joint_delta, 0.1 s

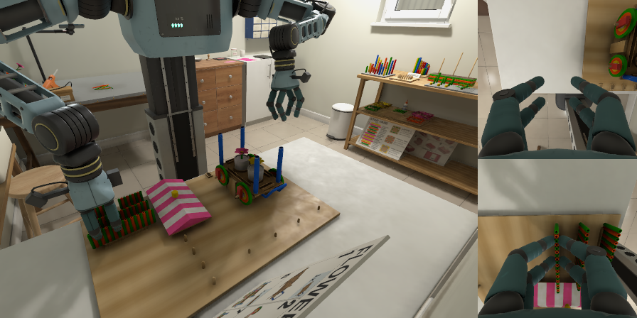R joints 30 75 -61 106 -113 66 33, 377 -368 55, 0 0 -100, -100 2 0, 2, tips 19 -10 130, 19 8 131, -19 8 131, -19 -9 131. L joints 62 69 -88 142 -125 80 -15, 325 199 161, 17 -1 -99, -1 -100 0, 38, tips 19 27 131, 19 -27 131, -19 -27 131, -19 27 131. Torso joints 796. Base. Camera 829 -360 429, -69 51 -51, 59 80 0

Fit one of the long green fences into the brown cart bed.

R511525512535515518504498t500507497i500488494m500486494r500512495 Lt500499500i500500500m500501500r500500500 B500500500
